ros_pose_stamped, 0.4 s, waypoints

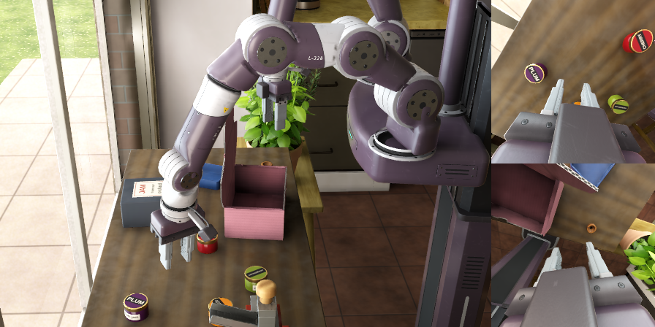R 331 -216 182, -1 0 -100, 57 -82 -1, 50. L 501 303 105, 11 -14 -98, -78 -62 -1, 36. Base. Camera 268 1317 871, 8 -88 -47, -100 -9 0
right_pose: {position: {x: 0.3310, y: -0.2158, z: 0.1819}, orientation: {x: -0.954, y: -0.300, z: 0.006, w: 0.002}}
right_gripper: {position: 0.0500}
left_pose: {position: {x: 0.5015, y: 0.3033, z: 0.1047}, orientation: {x: 0.896, y: -0.434, z: 0.081, w: 0.036}}
left_gripper: {position: 0.0360}
base: {forward: 0.0000, left: 0.0000, turn_left: 0.000}

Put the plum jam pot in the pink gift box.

right_pose: {position: {x: 0.3317, y: -0.2153, z: 0.1818}, orientation: {x: -0.954, y: -0.300, z: 0.006, w: 0.002}}
left_pose: {position: {x: 0.5289, y: 0.3266, z: 0.0984}, orientation: {x: 0.906, y: -0.415, z: 0.081, w: 0.036}}
left_gripper: {position: 0.0602}
base: {forward: -0.0001, left: 0.0000, turn_left: 0.000}
